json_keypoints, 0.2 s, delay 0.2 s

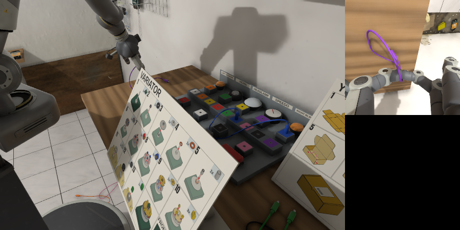R 613 -39 946, 41 -7 -91, 50 85 16, 0, tips 0 -11 158, 30 102 174, 0 6 160, -30 95 176. Base. Camera -184 -755 1384, 69 47 -56, 54 -84 -4
{"arm": {"points": [564.2, -30.4, 1055.6, 608.3, -47.1, 944.8, 618.3, -30.0, 948.0], "thumb": [0.0, -11.1, 158.3], "index": [30.3, 102.5, 173.7], "middle": [0.0, 6.2, 160.0], "ring": [-30.3, 94.6, 176.0]}, "base": [0.0, 0.0, 0.000]}

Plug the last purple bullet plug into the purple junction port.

{"arm": {"points": [565.3, -37.9, 1043.9, 609.4, -54.6, 933.1, 619.3, -37.5, 936.3], "thumb": [0.0, -1.2, 152.4], "index": [30.3, 107.7, 170.2], "middle": [0.0, -8.7, 151.3]}}
